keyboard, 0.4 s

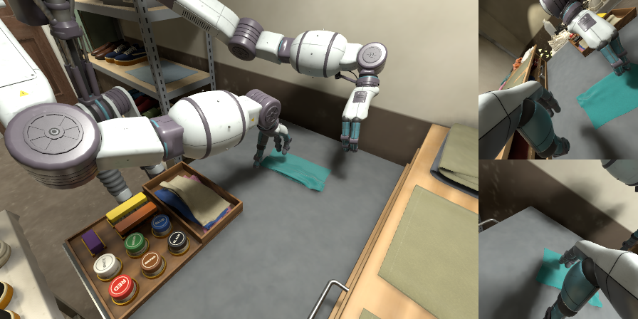R 101 527 650, -8 99 -7, 70 10 71, 119, tips 22 -14 152, 30 128 154, 6 130 155. L 369 452 634, 19 98 -11, 52 0 85, 61, tips 21 -17 153, 30 -99 155, 6 -99 155. Base. Camera 606, -1 64 77, 100 2 0

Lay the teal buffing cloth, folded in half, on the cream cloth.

R> d37 f7 w3 k1 e1 j1 L> d1
